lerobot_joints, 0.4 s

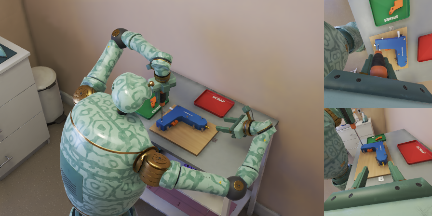R joints 84 45 -53 80 -80 105 -105, 568 -163 119, -25 88 -41, 96 27 -1, 56. L joints 138 25 -84 114 -97 117 -48, 403 59 202, 0 0 -100, 98 -21 0, 29. Torso joints 147. Base. Camera -445 -1040 1514, 43 56 -70, 79 -61 0
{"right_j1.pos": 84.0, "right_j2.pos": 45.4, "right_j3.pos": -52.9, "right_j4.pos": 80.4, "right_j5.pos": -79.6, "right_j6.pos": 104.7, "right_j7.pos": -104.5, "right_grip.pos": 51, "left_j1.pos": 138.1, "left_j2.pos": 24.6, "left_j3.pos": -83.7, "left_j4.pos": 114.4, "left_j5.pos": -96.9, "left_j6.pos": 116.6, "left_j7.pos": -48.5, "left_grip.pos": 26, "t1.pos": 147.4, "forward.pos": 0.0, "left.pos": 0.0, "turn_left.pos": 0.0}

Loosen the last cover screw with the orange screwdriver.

{"right_j1.pos": 84.0, "right_j2.pos": 45.4, "right_j3.pos": -52.9, "right_j4.pos": 80.4, "right_j5.pos": -79.6, "right_j6.pos": 104.7, "right_j7.pos": -104.5, "right_grip.pos": 51, "left_j1.pos": 139.3, "left_j2.pos": 25.2, "left_j3.pos": -85.3, "left_j4.pos": 115.6, "left_j5.pos": -95.3, "left_j6.pos": 114.7, "left_j7.pos": -100.0, "left_grip.pos": 0, "t1.pos": 147.4, "forward.pos": 0.1, "left.pos": -0.1, "turn_left.pos": 0.0}
